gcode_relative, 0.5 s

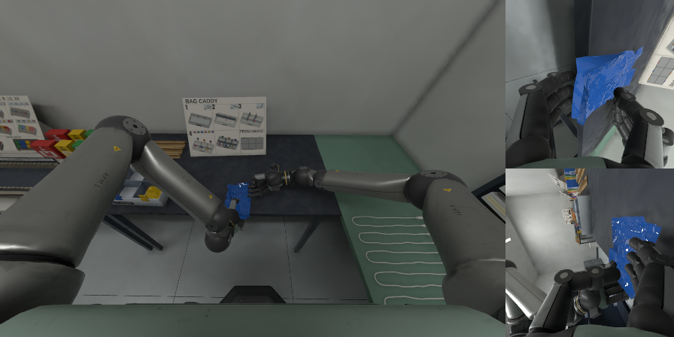R 557 22 850, 1 98 -21, -1 -21 -98, 21, tips 0 27 111, 23 66 147, 0 66 147, -23 65 147. L 468 68 761, 70 -14 -70, 70 -1 71, 62, tips 0 47 145, 23 -31 147, 0 -32 147, -23 -32 147. Base. Head 0 49. Camera 134 -1 1430, 66 0 -76, 0 -100 0

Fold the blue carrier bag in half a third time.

T1 G91 G1 X0.3 Y4.7 Z-16.6 A0.0 B0.0 C0.0 S20.6
T2 G91 G1 X-7.9 Y0.1 Z8.5 A0.0 B0.0 C0.0 S49.3
T2 M100 (thumb) 0.0 -5.9 -0.5
T2 M100 (index) 0.0 2.9 -0.6
T2 M100 (middle) 0.0 4.3 -0.8
T2 M100 (ring) 0.0 5.0 -0.8
